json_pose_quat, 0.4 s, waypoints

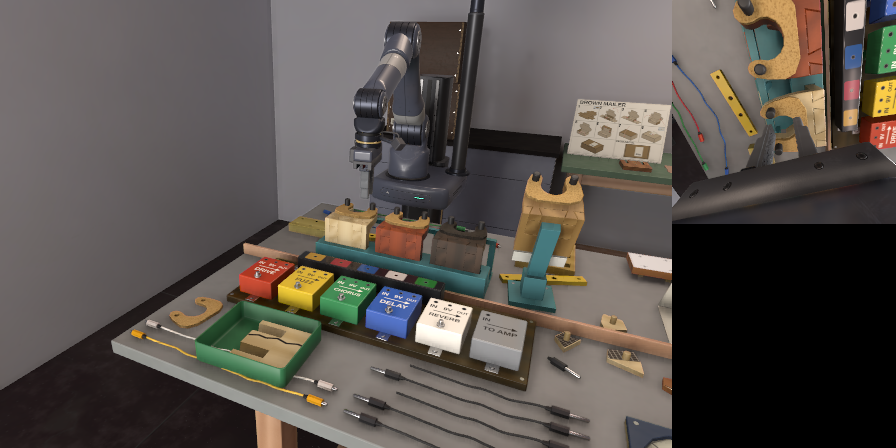R 586 71 197, 0 0 -100, 99 17 0, 28. Base. Camera 1633 533 578, -82 -43 -38, -47 88 1
{"arm": {"position": [0.586, 0.071, 0.197], "rotation": [0.001, -0.645, -0.764, 0.000], "gripper": 0.028}, "base": [0.000, 0.000, 0.000]}

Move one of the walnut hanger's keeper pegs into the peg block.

{"arm": {"position": [0.577, 0.134, 0.194], "rotation": [0.003, -0.464, -0.886, 0.000]}}
